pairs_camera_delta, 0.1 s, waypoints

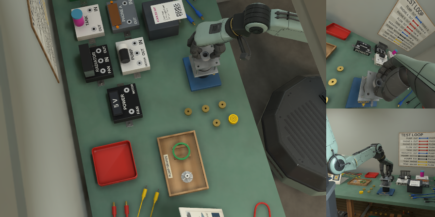R 139 -179 1609, -1 35 94, -98 -18 6, 26, tips 20 33 148, 31 79 150, 8 78 149, -13 52 67. Base. Camera 1591, 1 -35 -94

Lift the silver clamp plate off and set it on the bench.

position x=+0 y=-2 z=-6 rotation rx=-0.4 ry=-0.2 rz=-0.3 grip=-14 thumb thumb_x=+2 thumb_y=+17 thumb_z=-5 index index_x=-2 index_y=-9 index_z=-3 middle middle_x=+0 middle_y=-8 middle_z=-3 ring ring_x=+0 ring_y=+0 ring_z=+0 | base forward=+0 left=+0 turn_left=+0.0
